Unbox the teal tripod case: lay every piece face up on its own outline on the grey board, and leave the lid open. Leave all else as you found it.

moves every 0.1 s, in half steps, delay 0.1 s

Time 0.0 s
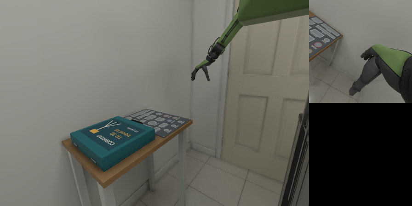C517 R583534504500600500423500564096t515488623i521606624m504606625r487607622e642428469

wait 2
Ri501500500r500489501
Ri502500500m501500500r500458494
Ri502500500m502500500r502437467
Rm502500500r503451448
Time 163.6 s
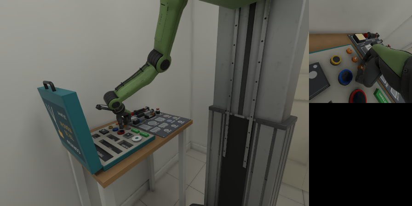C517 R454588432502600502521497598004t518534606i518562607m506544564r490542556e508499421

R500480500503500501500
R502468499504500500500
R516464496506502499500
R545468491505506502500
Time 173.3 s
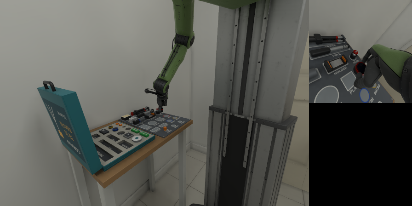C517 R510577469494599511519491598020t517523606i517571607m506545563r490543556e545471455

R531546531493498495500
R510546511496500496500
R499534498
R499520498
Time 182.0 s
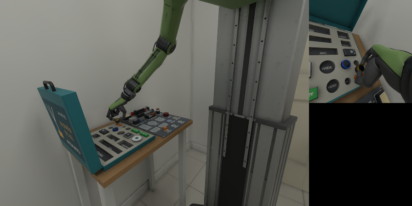C517 R447578434497600503401497486010t518529607i518563608m506545562r490543555e519478452

R596492517494464492500
R597494519495464494500
R598492518495462494500
R601492519494464496500
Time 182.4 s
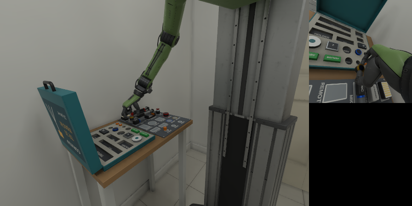C517 R467577437501600499408501460010t518529607i518563608m506545562r490543555e525469459

R598492518495466498500
R587492517497472499500
R569492512497480499500
R538496505497490499500
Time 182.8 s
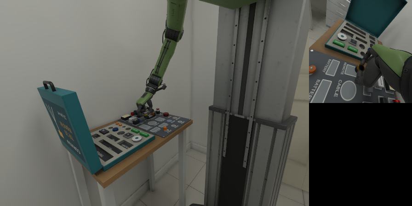C517 R486575441503600496420500440010t518529607i518563608m506545562r490543555e532462463

hold
R500498500
hold
B500500499
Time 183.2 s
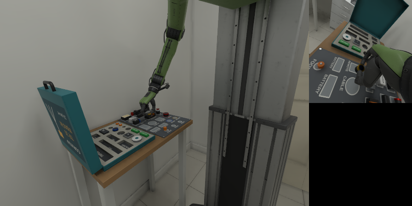C517 R489575441503600495422500438010t518529607i518563608m506545562r490543555e533461463

B500500492
B500500477
B500500460
R503500501 B500500446
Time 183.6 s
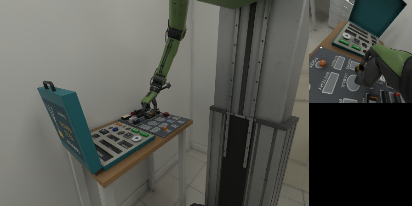C517 R493575444503600495419500441010t518529607i518563608m506545562r490543555e536461464

R504500502 B500500436
B500500429
Rt501509496 B500500427
B500500430
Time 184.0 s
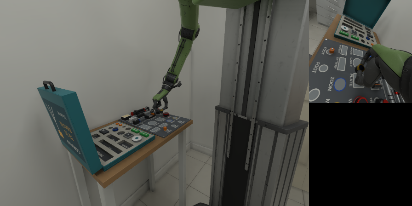C517 R510575457502600494409500458010t518529607i518563608m506545562r490543555e555461468

B500500436
B500500446
B500500460
R498500499 B500500476
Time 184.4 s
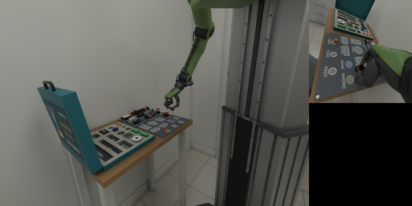C517 R528575465501600494403500474010t518529607i518563608m506545562r490543555e575461468

B500500491
R496500499
hold
hold
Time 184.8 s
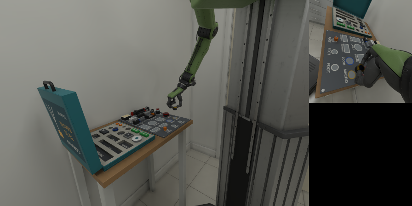C517 R531575466501600494403500477010t518529607i518563608m506545562r490543555e580461467

hold
R501512498503502502500
R500526497508506503500
R500538497509508505500
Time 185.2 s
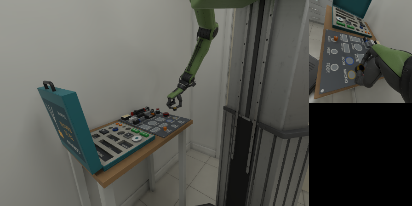C517 R531577466500600496402499478010t518529607i518563608m506545562r490543555e580462466

R501544498509508505500
R500540497509508505500
R498534499506506502500
R500524500504504501500
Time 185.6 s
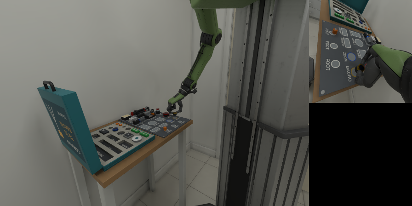C517 R530585466497600502401497484010t518529607i518563608m506545562r490543555e582471459

R500518500504502501500
R500512500
R498508499t501507497i501492497
Rt500502499i500497499
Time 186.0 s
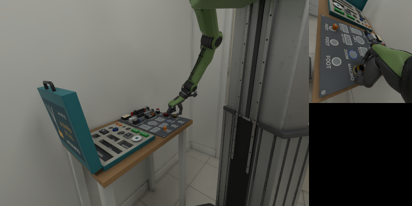C517 R530589466496600504401497485010t518529607i518563608m506545562r490543555e581475455

R500500500500500500500t500499500i500501500
Rt500498500i500502500
Rt499496501i500503500
Rt500495501i500504500
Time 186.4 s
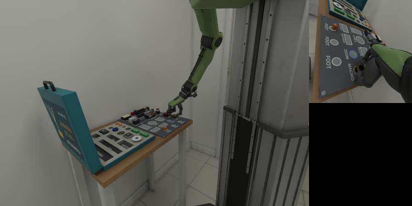C517 R530589466496600504401497485012t518528607i518565608m506545562r490543555e581476455

Rt499496499i499505499m500499505r500498505
Rm500499506r500499505
Rm500500507r500499505
Rm500500506r500499506
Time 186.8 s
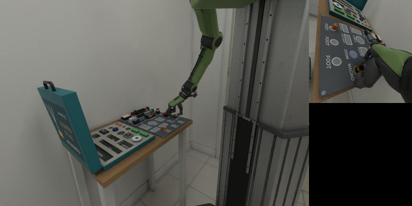C517 R530589466496600504401497485019t517523606i517570607m506544568r490542560e581476455

Rm500500505
Rr500499504
Rm500500502
hold
hold
